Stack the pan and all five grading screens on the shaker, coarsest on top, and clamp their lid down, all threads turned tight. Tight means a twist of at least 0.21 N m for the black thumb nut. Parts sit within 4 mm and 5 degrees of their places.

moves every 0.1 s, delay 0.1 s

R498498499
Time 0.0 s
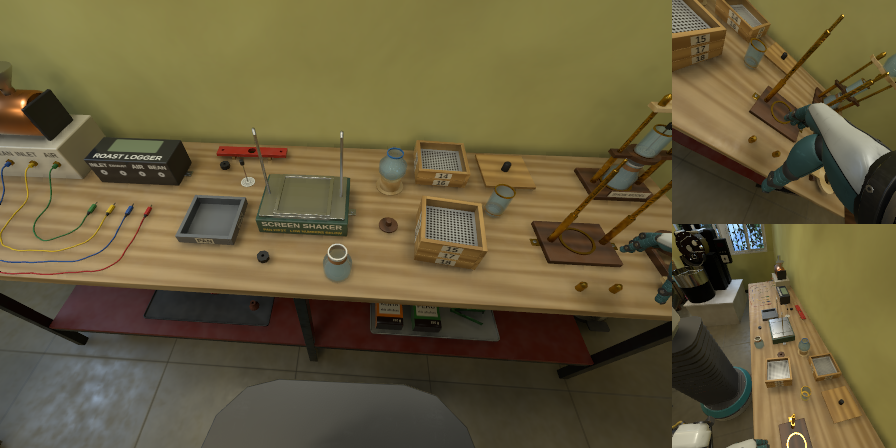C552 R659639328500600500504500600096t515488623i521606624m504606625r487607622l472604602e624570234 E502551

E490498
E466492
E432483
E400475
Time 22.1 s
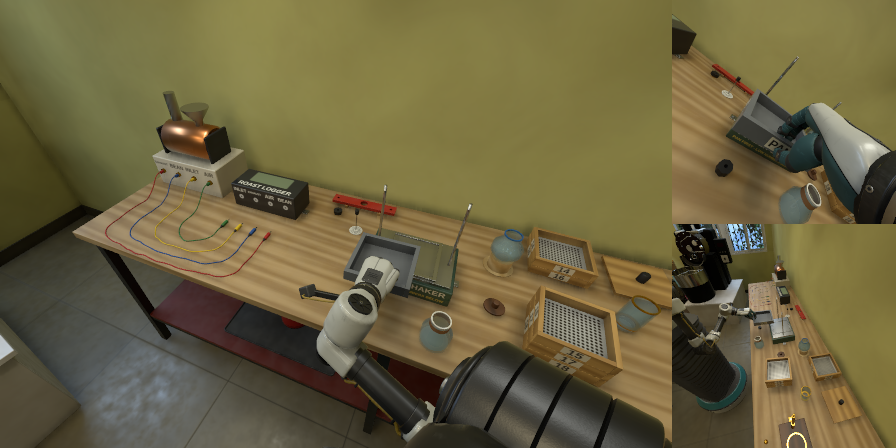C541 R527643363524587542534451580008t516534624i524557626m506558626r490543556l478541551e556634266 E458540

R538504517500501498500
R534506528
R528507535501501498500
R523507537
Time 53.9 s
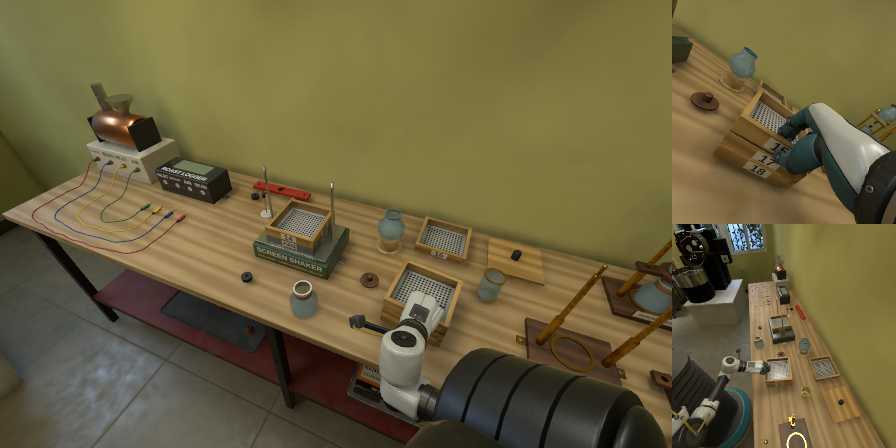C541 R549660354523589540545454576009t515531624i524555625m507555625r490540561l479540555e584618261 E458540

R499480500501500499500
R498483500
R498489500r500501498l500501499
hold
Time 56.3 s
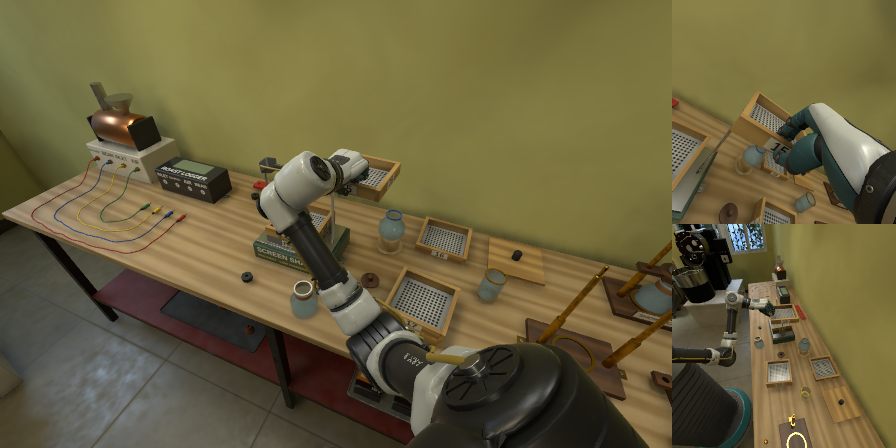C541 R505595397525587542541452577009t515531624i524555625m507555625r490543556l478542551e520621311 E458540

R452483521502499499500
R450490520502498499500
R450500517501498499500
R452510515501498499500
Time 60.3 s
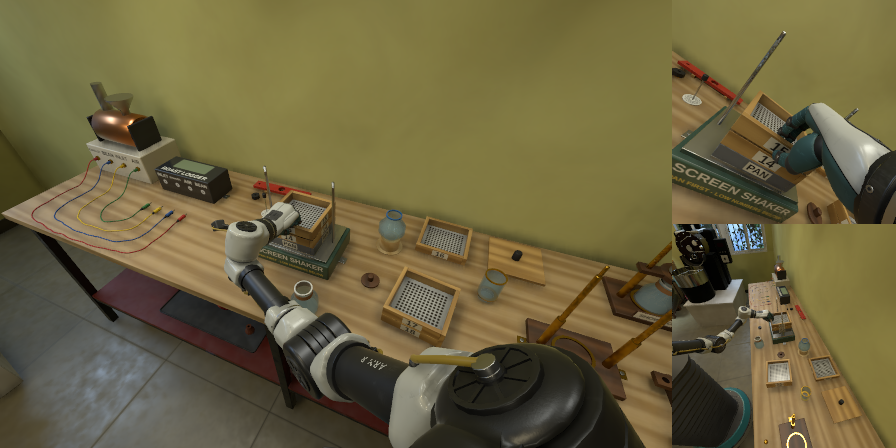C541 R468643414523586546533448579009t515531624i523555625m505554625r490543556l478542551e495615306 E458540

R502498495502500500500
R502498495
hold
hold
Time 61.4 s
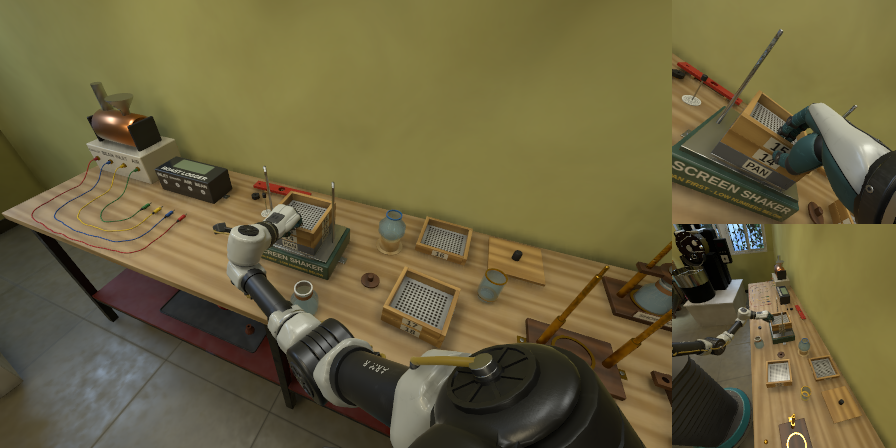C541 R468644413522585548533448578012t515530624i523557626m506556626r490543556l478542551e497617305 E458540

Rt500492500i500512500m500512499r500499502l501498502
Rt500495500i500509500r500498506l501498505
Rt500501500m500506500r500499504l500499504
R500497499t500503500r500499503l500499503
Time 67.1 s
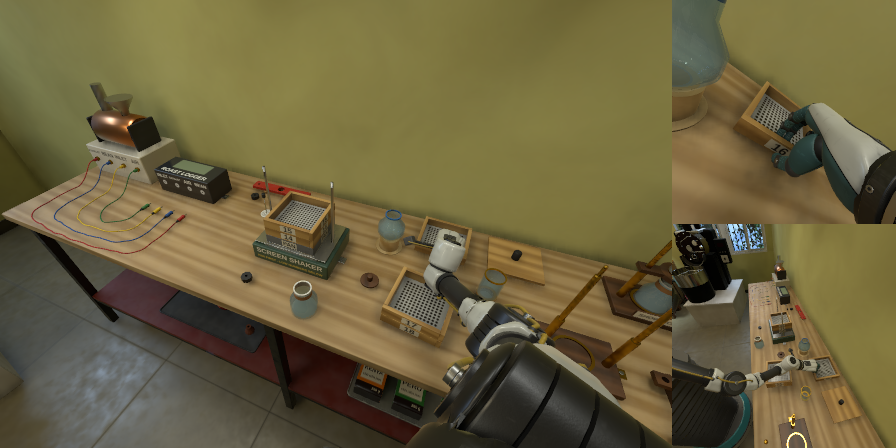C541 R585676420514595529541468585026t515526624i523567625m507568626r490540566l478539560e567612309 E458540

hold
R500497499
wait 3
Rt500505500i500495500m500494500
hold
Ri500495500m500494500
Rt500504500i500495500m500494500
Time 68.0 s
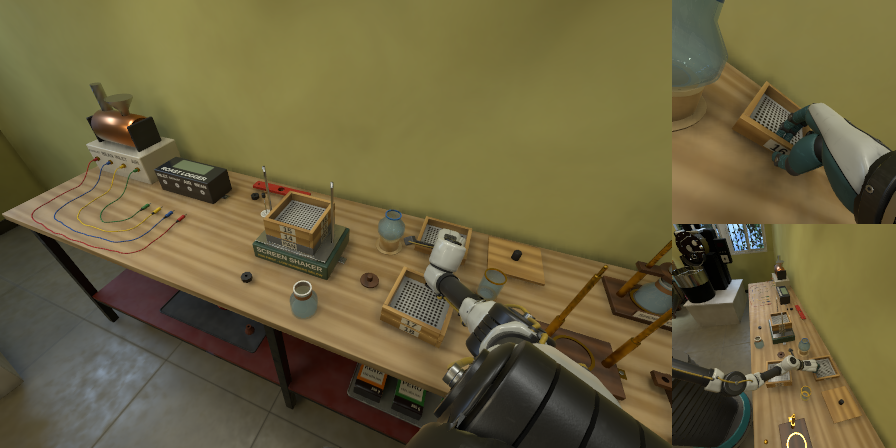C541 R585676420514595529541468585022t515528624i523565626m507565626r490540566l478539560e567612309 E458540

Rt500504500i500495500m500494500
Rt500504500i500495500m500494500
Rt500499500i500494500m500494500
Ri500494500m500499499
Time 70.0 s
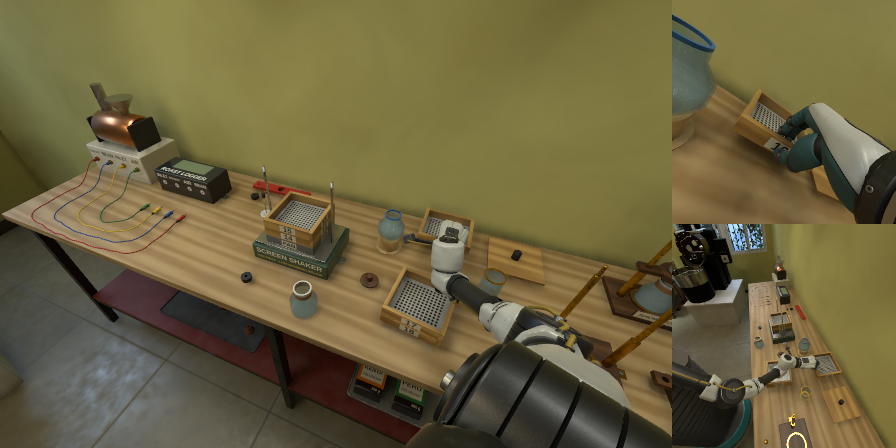C541 R585664420520589541539454580008t515535624i524557626m506557627r490540557l479540552e576608304 E458540

hold
Rr499502499l500501500
R499496499
R497489500
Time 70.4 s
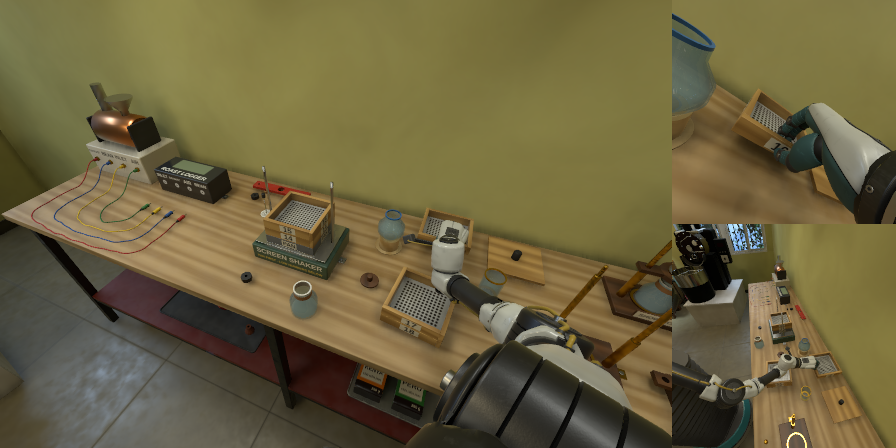C541 R585665420520589541538454580008t515534624i524557625m507557627r490541556l478541551e576608304 E458540

R495480503
R492468505501500499500
R489459507
R484451508
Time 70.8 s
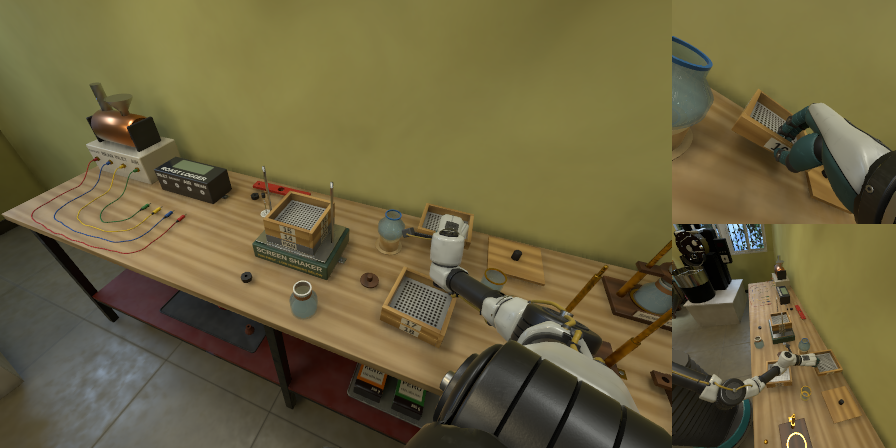C541 R583658421520589542538454580008t515534624i524557625m507557627r490543556l478542551e579605305 E458540

R480447509501499499500
R475447508
R471449507500500499500
R466451505500500499500
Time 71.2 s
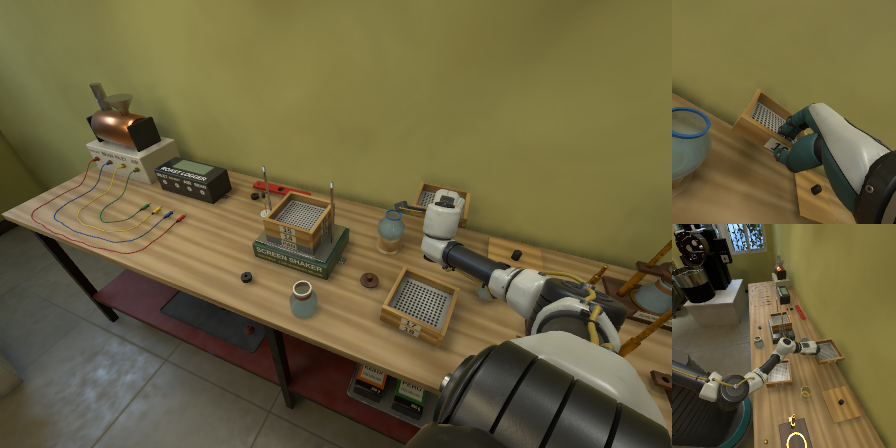C541 R576638425521588542537453580008t515534624i524557625m507557627r490543556l478542551e584594309 E458540

R462454503t503515496
R459458502
R455462501
R452467499
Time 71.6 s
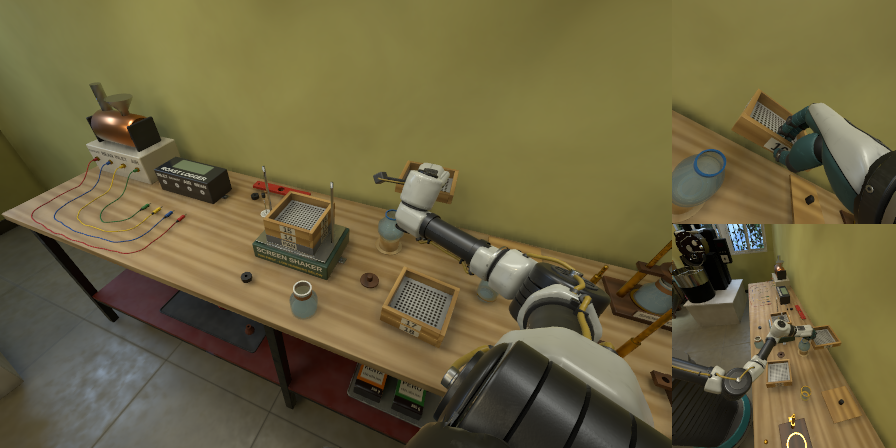C541 R561620427521588542537453580008t515534624i524557625m507557627r490543556l478542551e578595315 E458540

R449470497501499499500
R448473496
R447475495501500499500
R446477495500500499500
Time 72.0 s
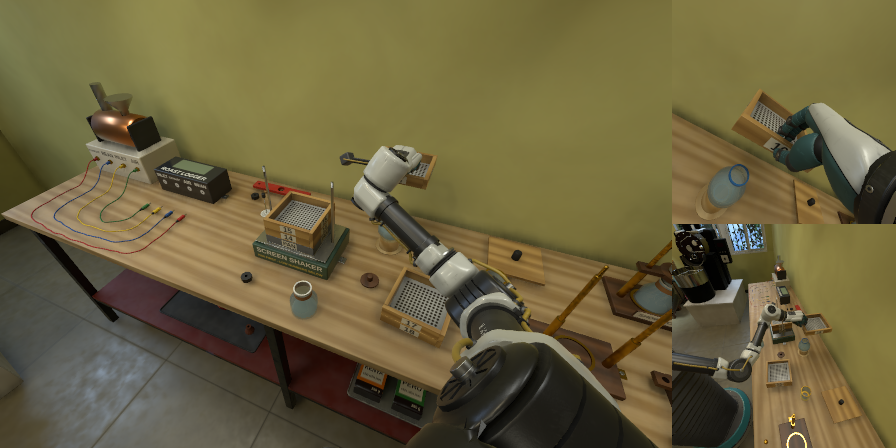C541 R540608427521588541536453581008t515534625i524557625m507557627r490543556l478542551e557606320 E458540

R446479494
R446482493
R445484492501500499500
R446486492
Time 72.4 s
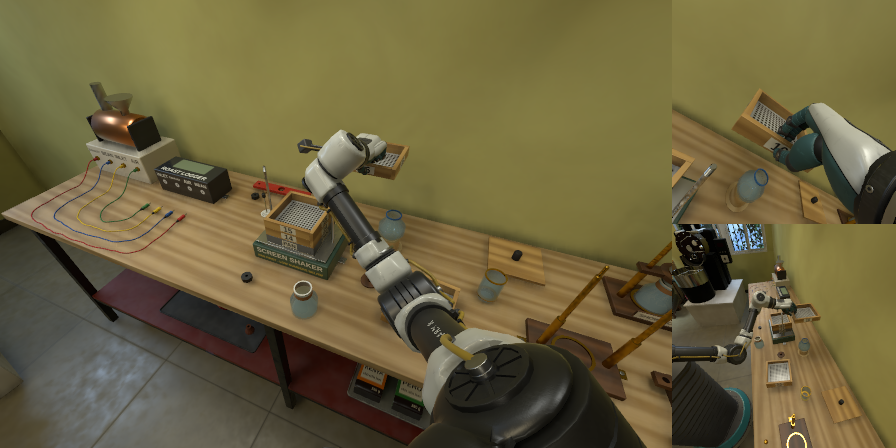C541 R518600425522589541536454581008t515534625i524557625m507557627r490543556l478542551e530610323 E458540

R445487491
R444491490501499499500
R444495488
R445501487
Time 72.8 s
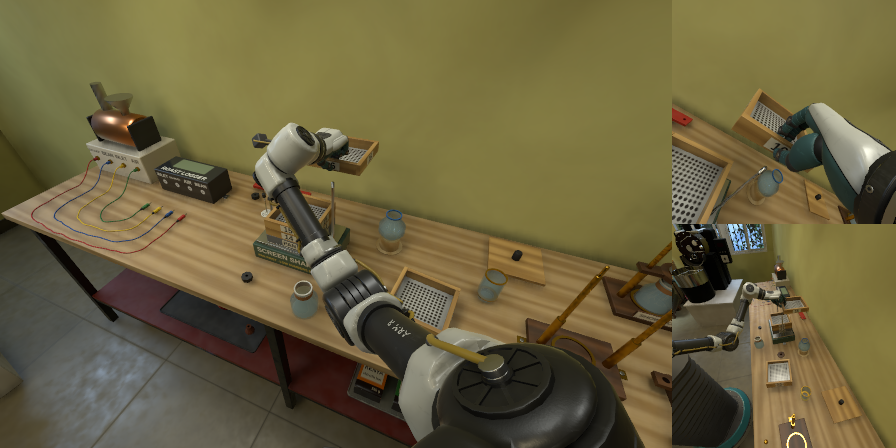C541 R495596422523588541535453581008t515534625i524557625m507557627r490543556l478542551e507607322 E458540

R449507486
R457517485
R466526485500499499500
R478538485
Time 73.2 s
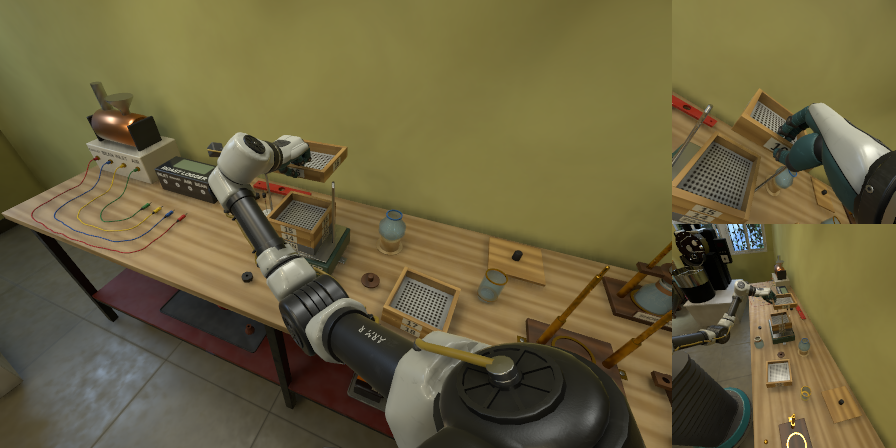C541 R474600417523588541535453581008t515534625i524557625m507557627r490543556l478542551e492604316 E458540

R488545486
R496545489
R500539493
R501528496
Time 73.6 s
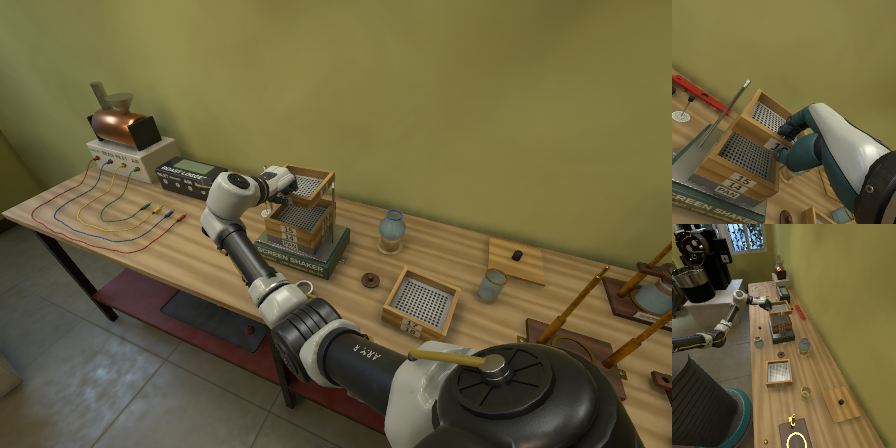C541 R468618412524588540534453582008t515534625i524557625m507557627r490543556l478542551e492610309 E458540

R500517497
R500507497
R500502498
hold
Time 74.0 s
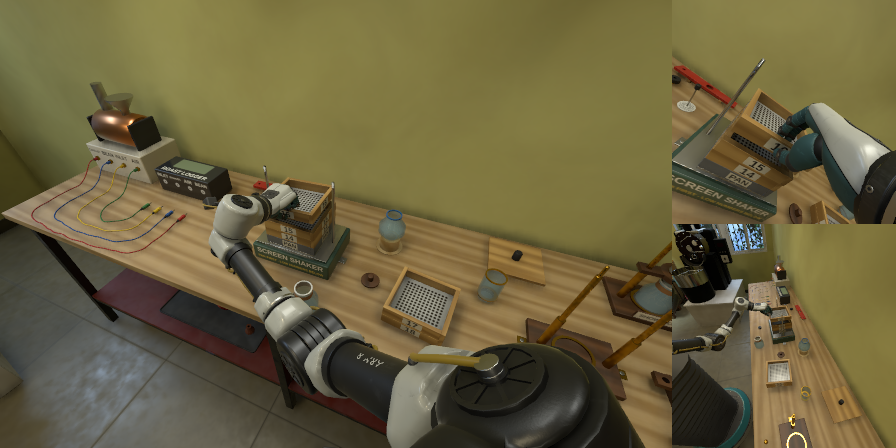C541 R468628411524588541534453582008t515534625i524557625m507557627r490543556l478542551e493613307 E458540

hold
R500497498
Rt503516495m499488493
hold
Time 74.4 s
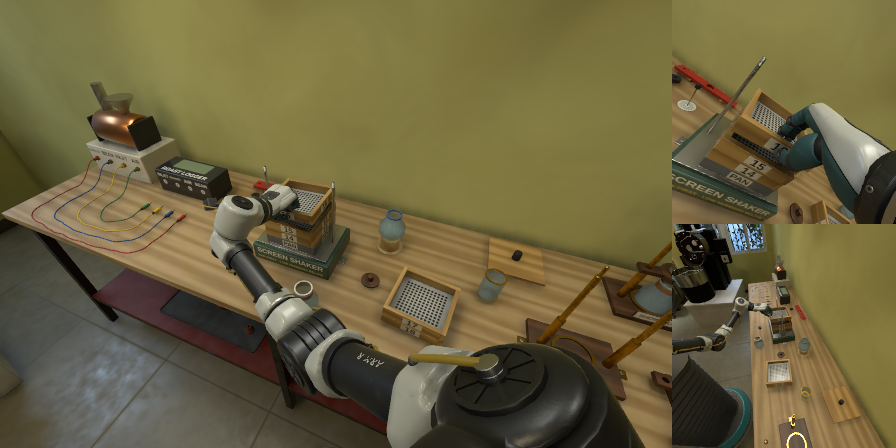C541 R468629412524588541534453582008t515534625i524557625m507557627r490543556l478542551e493613307 E458540

hold
R501502498500501500500
R502507498499501500500
R502509499
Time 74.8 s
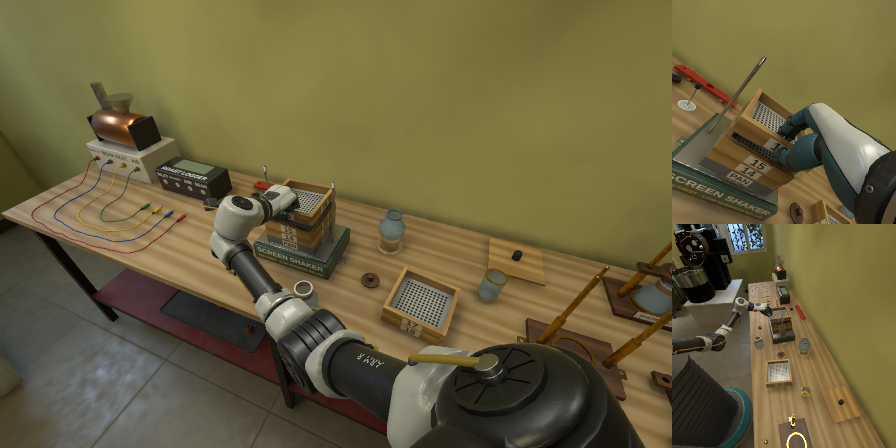C541 R468629411524589540534454582008t515534625i524557625m507557627r490543556l478542551e493613307 E458540

R500507499
R498503500501500500500
R497499501
R496497502
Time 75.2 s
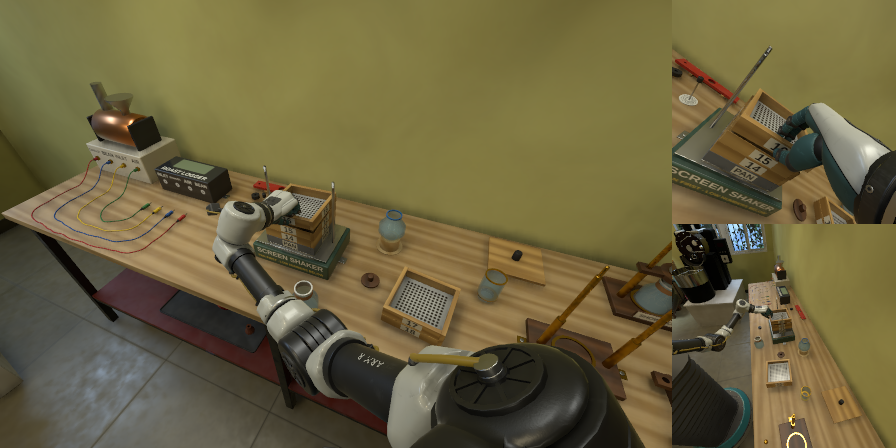C541 R468633412524589539535455582008t515534625i524557625m507557626r490543556l478542551e493613307 E458540

R497498503
R498500502502500501500
R501502501504500503500
R502503499505499502500
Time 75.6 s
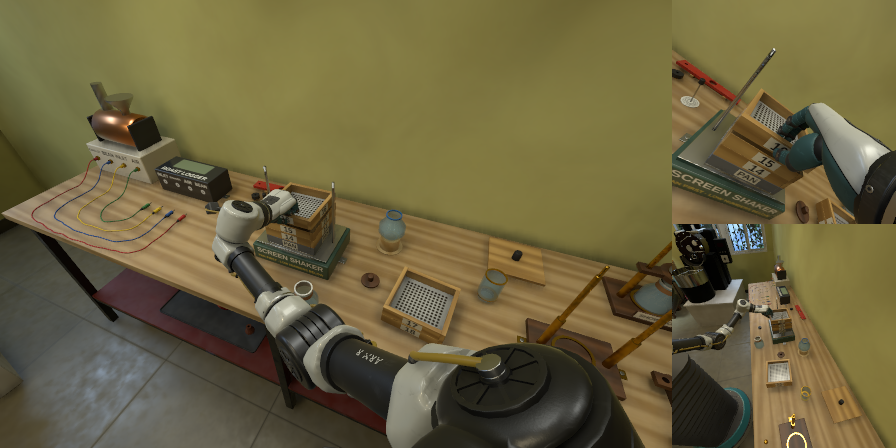C541 R467634413523589540535454582008t515534625i524557625m507556626r490543556l478542551e493612308 E458540

R502502498504499501500
R502500496
R502498495502500500500
R502498495
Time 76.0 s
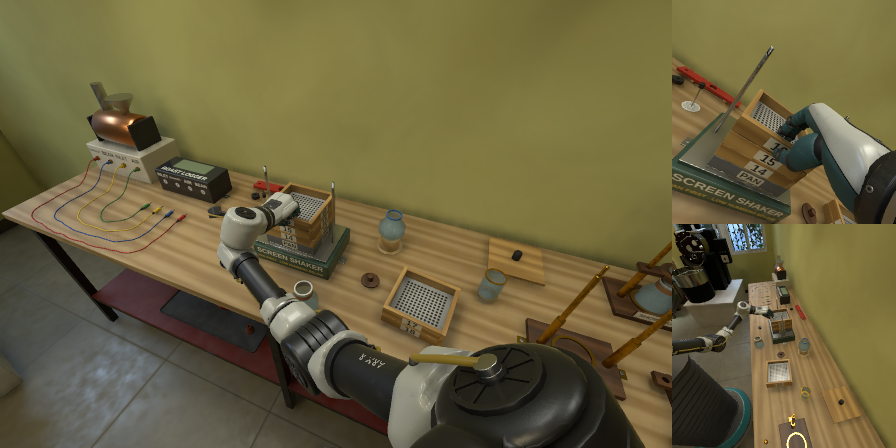C541 R467636413520588544535452580008t515534625i524557625m507556626r490543556l478542551e494614307 E458540

hold
hold
hold
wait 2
R501498498
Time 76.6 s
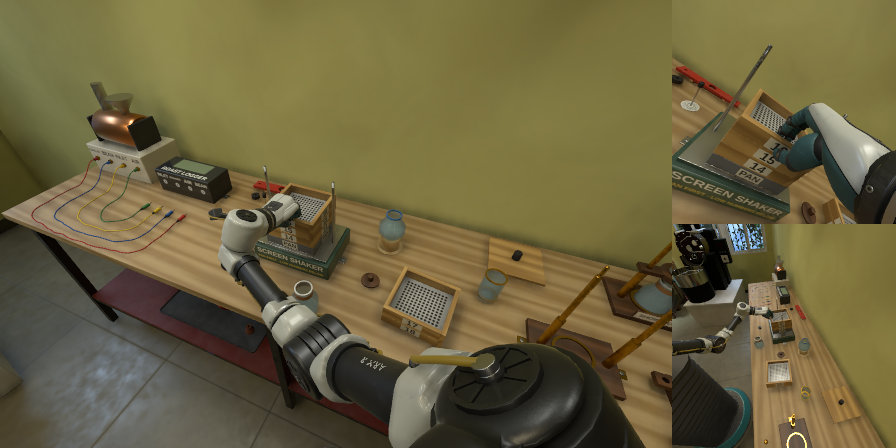C541 R468636413520587544535451580008t515534625i524557625m507556626r490543556l478542551e495615306 E458540

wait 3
R500498498500500500500t501508498i499495499m499494497
Rt501500500i500499500m500499500
Rt500498500i500502500m500502500
Rt500496500i500504499m500504499
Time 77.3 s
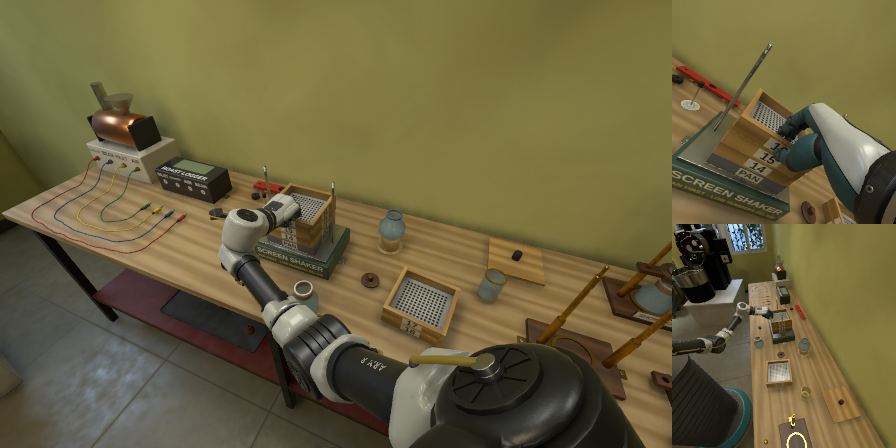C541 R468636413520588544536452580009t515534625i524558626m507557627r490543556l478542551e495615306 E458540

Rt500491499i500510499m500512498r500499502l500499501
Rt500491500i500509500r500497503l501498505
Rt500496500m500506500r500498506l500499503
Ri499501500r500499504l501498506
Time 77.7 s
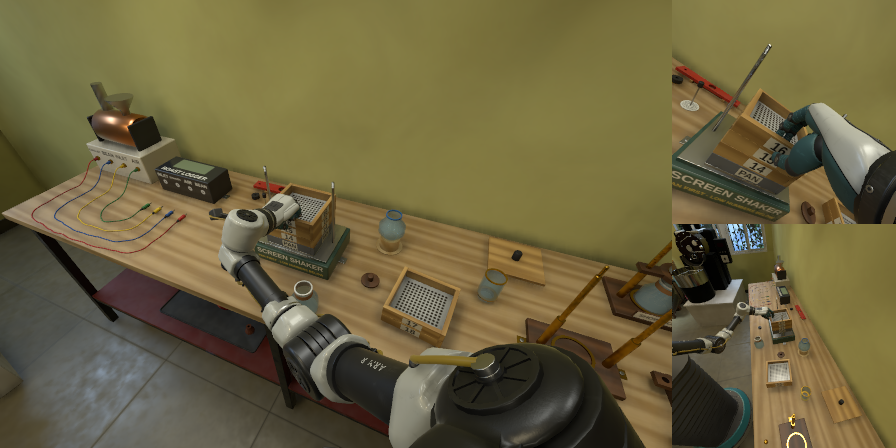C541 R468636413520587544535451580026t515526624i524566625m507567625r490541558l478541552e495616306 E458540

R500494498t500502500
R500487498r500500502
R501481498r500500502l500500502
R502479497r500500502
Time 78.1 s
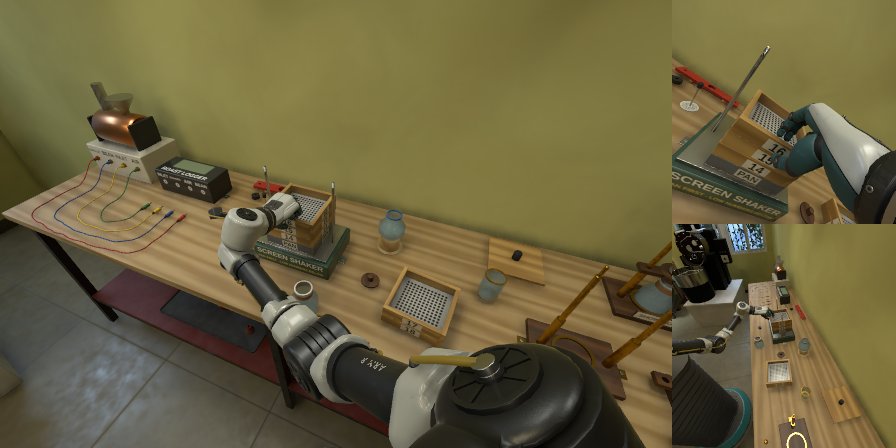C541 R468634412520587544535452580027t515526625i523567625m507568626r490540562l479539558e495615306 E458540

R507484492r500500502
R514491485r500500502
R523496477500501500500r500500502
R530498471
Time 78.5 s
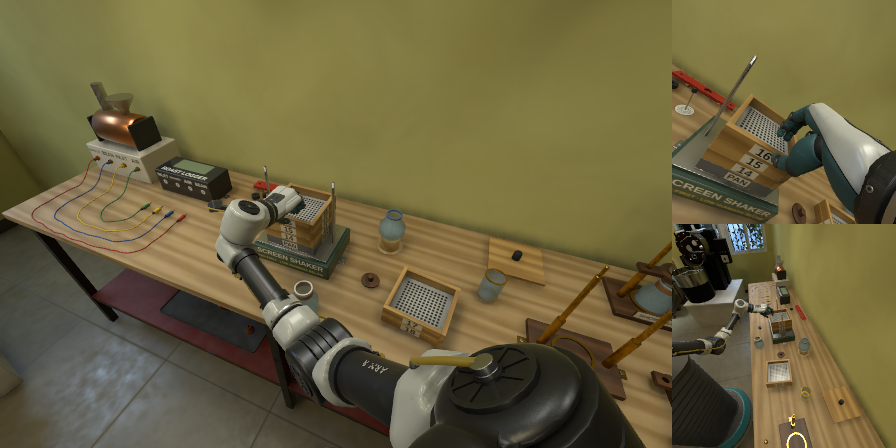C541 R471628410520587544535452580027t515526625i523567625m507568626r490540565l478539559e497618304 E458540

R535500466500502500500
R539501464
R539502464500502500500
R540504464499502500500
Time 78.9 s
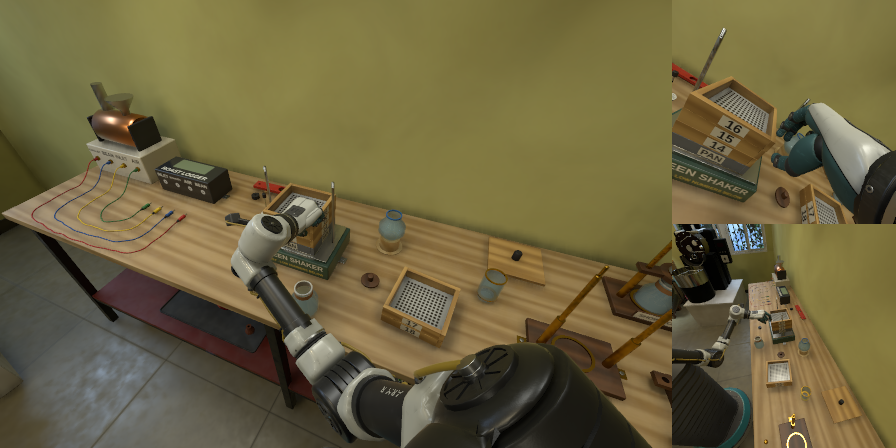C541 R485629397521587544537452579027t515526625i523567625m507568626r490540566l478539559e508628294 E458540

R541508466499503500500
R542512470499503500500
R543516473500503500500
R543518474500503500500
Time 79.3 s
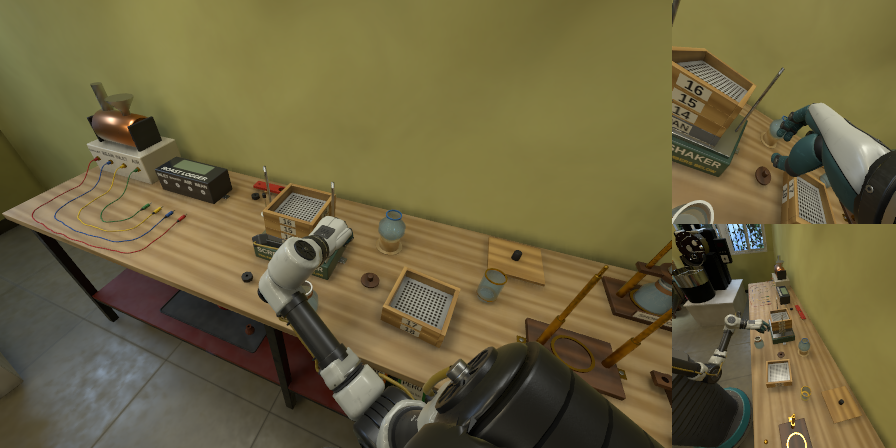C541 R502632383521588542540452578027t515526625i523567625m507568626r490540566l478539559e525635284 E458540

R541520475500503500500
R541520474
R540520474499502500500
R541519473
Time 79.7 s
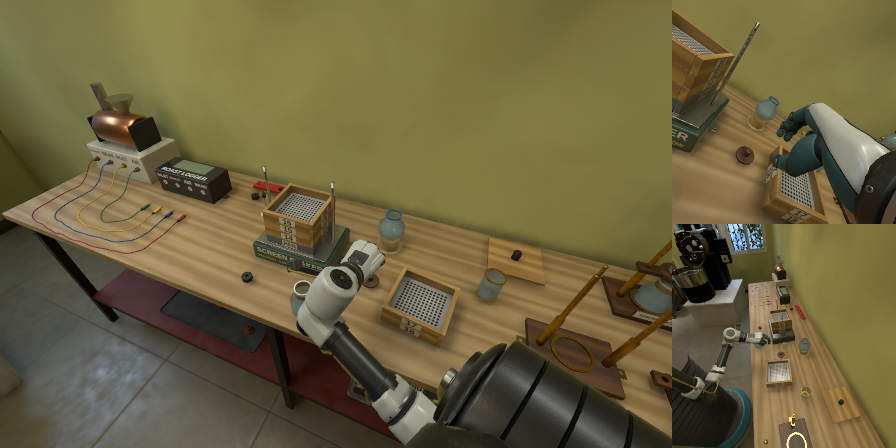C541 R520641373522588542543452577027t515526625i523567625m507568626r490540566l478539559e547635275 E458540

R540519473
R539520473500501499500
R537520475
R531517479500501500500
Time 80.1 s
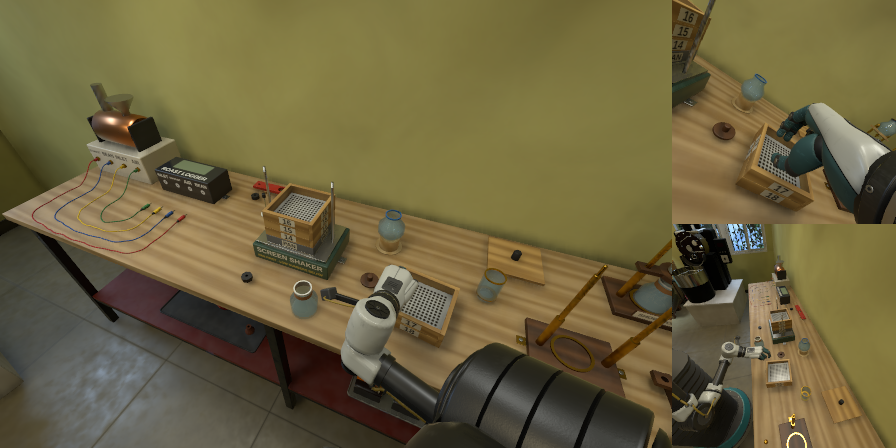C541 R537650361523588541544453577027t515526625i523567625m507568626r490540566l478539559e571627266 E458540

R523513484
R515510489
R508506494
R503503497
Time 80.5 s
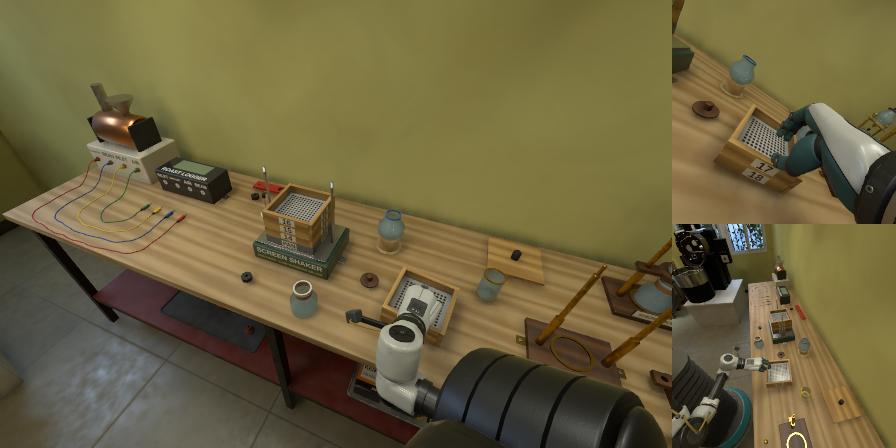C541 R547656354523588541545453576027t515526625i523567625m507568626r490540566l478539559e584617262 E458540

hold
hold
R499499500
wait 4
R497499502
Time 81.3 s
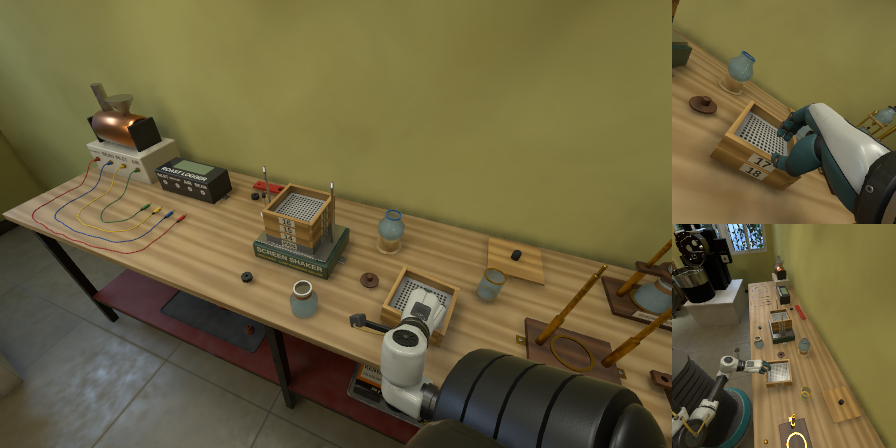C541 R549657353523588541544453576027t515526625i523567625m507568626r490540566l478539559e585616261 E458540

hold
R497500501
hold
hold
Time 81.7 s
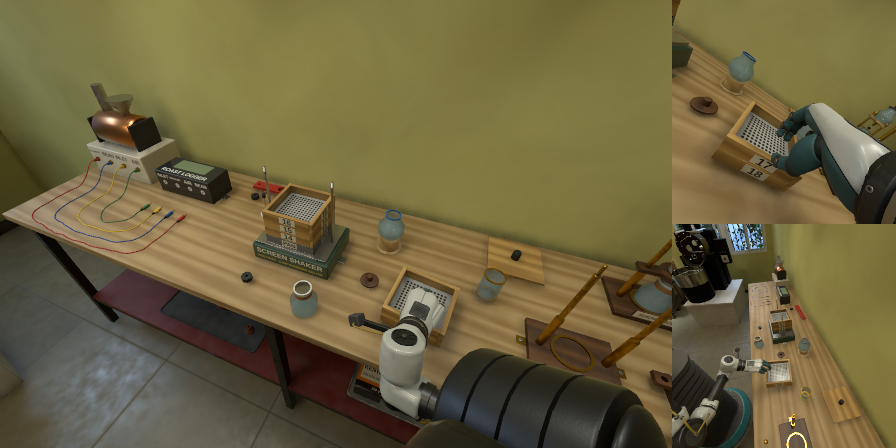C541 R548658354523588541545453576027t515526625i523567625m507568626r490540566l478539559e585617261 E458540

R499505500
R499513499
R499519499499501499500
R498520500
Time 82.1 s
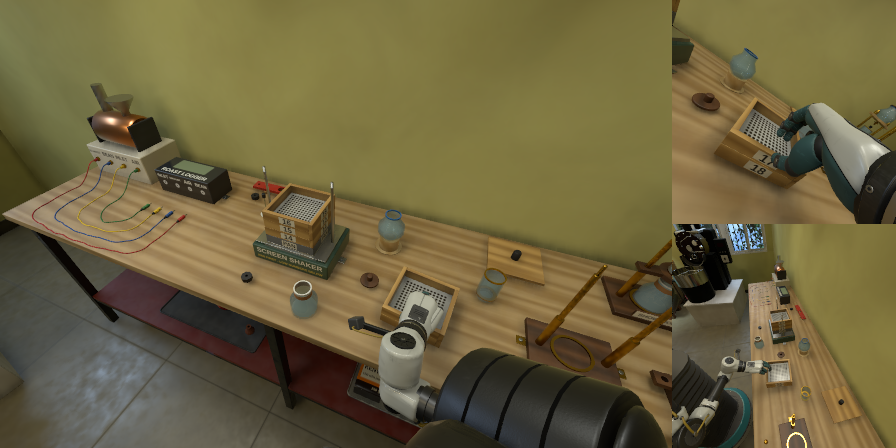C541 R548661354524588541545453576027t515526625i523567625m507568626r490540566l478539559e583618260 E458540

R498517500
R499512500
R499507500
hold
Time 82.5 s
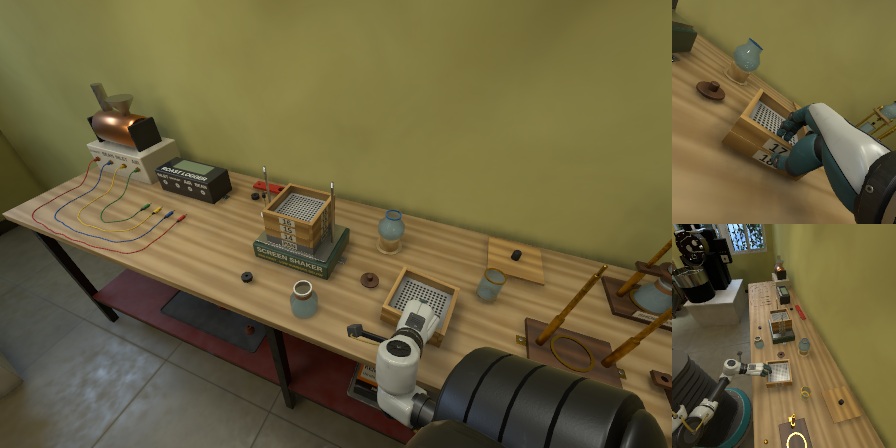C541 R549668354524588540545453576027t515526625i523567625m507568626r490540566l478539559e579622257 E458540

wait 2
Rt500505500i500496500m500494499
hold
Rt500505500i500496500m500494500
Rt500505500i500496500m500495500
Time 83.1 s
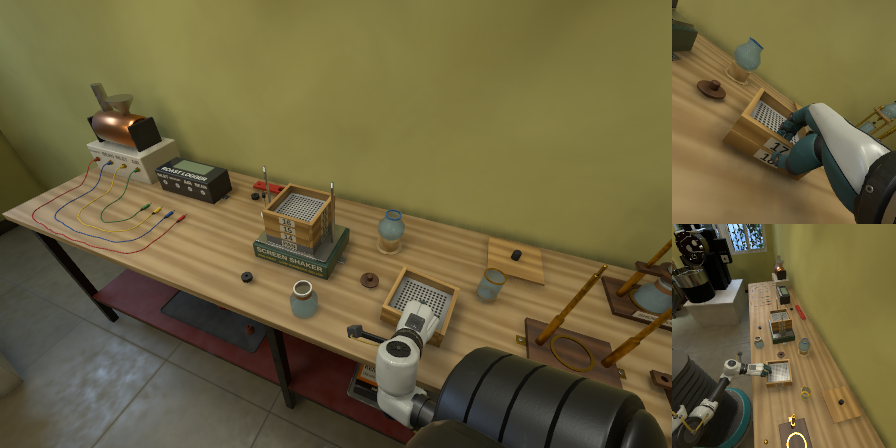C541 R549669354524588540545453576020t515529625i523565625m507564625r490540566l478539559e579622257 E458540

Rt500505500i500496500m500495500
Rt499500500i500496500m500495500
Ri500495500m500499500
Ri500495500
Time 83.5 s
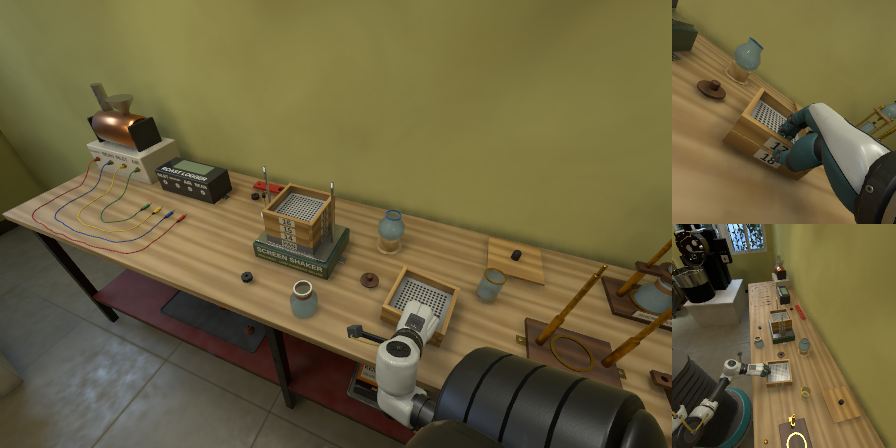C541 R549669354524588540545453576012t515533625i523561625m507559626r490540566l478539559e579622257 E458540

Ri500495500
Rt501506499i500499499m499497499
Rt501512497i499497498m499494498r500500498l501500498
Rt502518494i499494497m499492496r500500497
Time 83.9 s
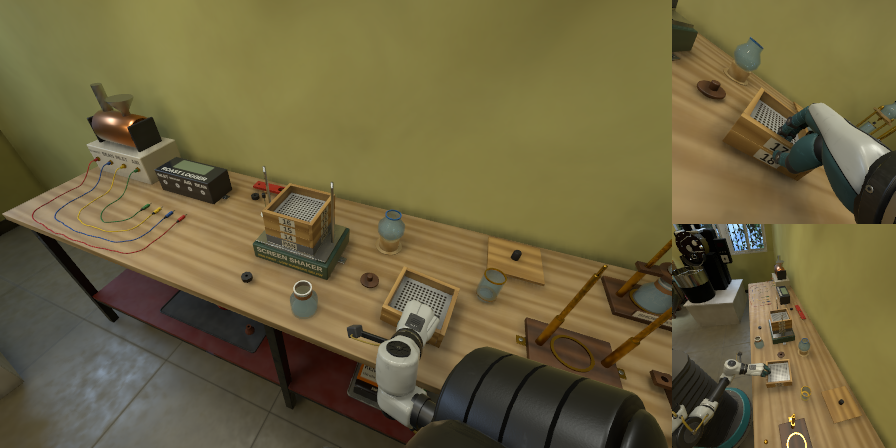C541 R549669354524588540545453576012t515531625i524557626m507558625r490540566l478539559e579622257 E458540

R499496500l501501497
R499490500i499493498m500492497r500500497
R498485500r500500497l501500498
R498481500i498492497m500491496l500500498
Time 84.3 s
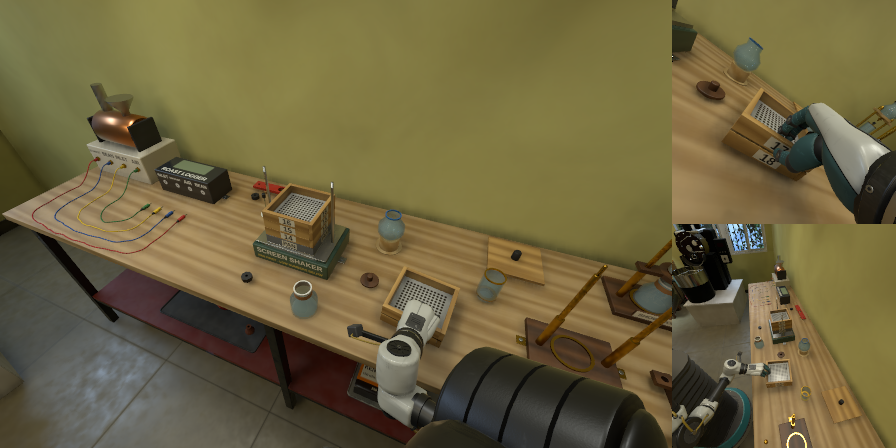C541 R549667354524588540545453576009t515534624i524558625m506558625r490540563l479540556e579621258 E458540

R498481500t501514496r500500497l500500498
R499483500
R499488499r500501497l500501498
hold
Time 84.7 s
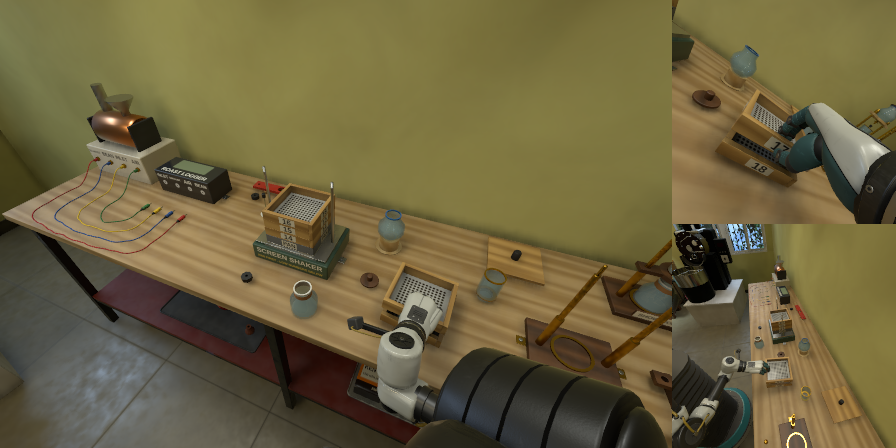C541 R548661354524589540545454576009t515534624i524558625m507558626r490540559l479540554e582619260 E458540

R498497500
Rt502515495r500501498l500501498
hold
R497494502
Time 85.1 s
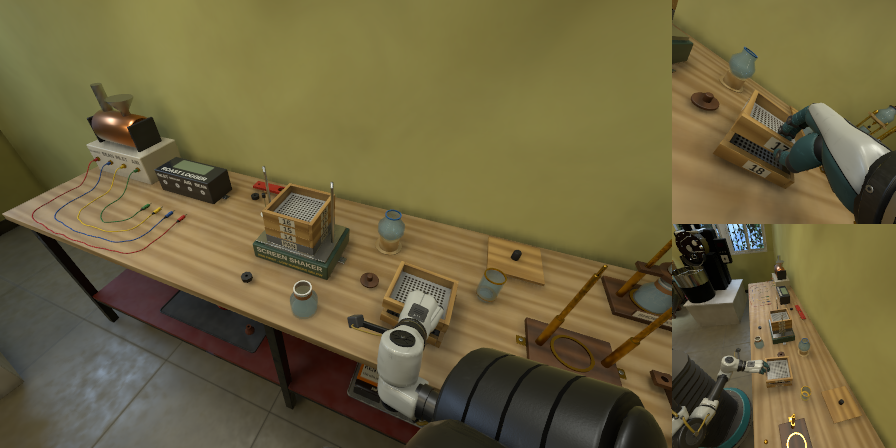C541 R548660354524589539545454576009t515534624i524558625m507558626r490541557l478541552e583618260 E458540

R494487505m498490495r499502499
R490477509
R486468513501500499500
R483459517
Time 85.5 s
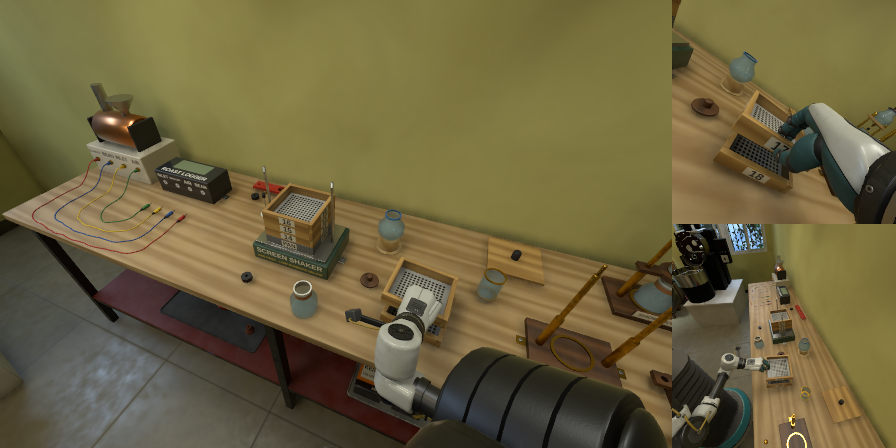C541 R547655356524589539545454576009t515534624i524558625m506558626r490543556l478542551e583619263 E458540

R480454520501499499500
R477451522
R476451522
R475450522501500499500
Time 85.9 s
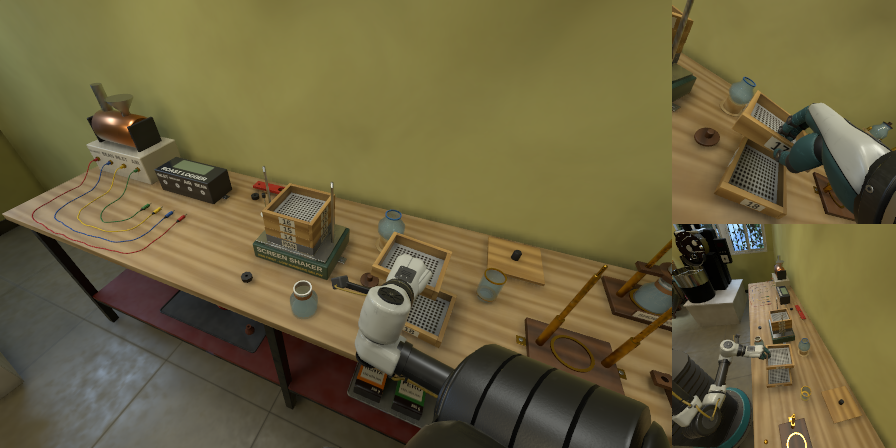C541 R540640362524588540544453577009t515534624i524558625m506558626r490543556l478542551e579620276 E458540

R474451523501499499500
R472454523501499499500
R470455524502499498500
R468457524
